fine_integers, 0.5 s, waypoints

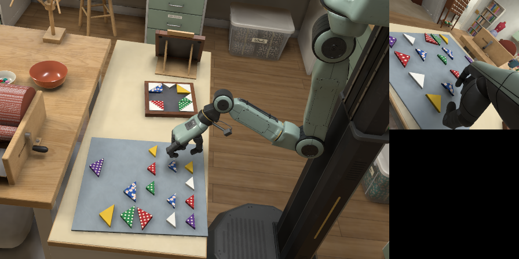R 453 12 57, 1 -2 -100, 93 38 0, 28, tips 22 23 129, 22 89 131, 8 52 89, -13 48 80. Base. Camera 514 1056 1169, -6 -73 -68, -99 -4 13
45253,1244,5650,17413,25964,-152,2806,2206,2346,12880,2239,8894,13071,806,5231,8908,-1316,4847,7979,0,0,0

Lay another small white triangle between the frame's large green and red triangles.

42660,8452,3897,9037,30077,59,2832,2200,2315,12880,2240,8899,13066,807,5232,8919,-1316,4847,7989,13,1,2
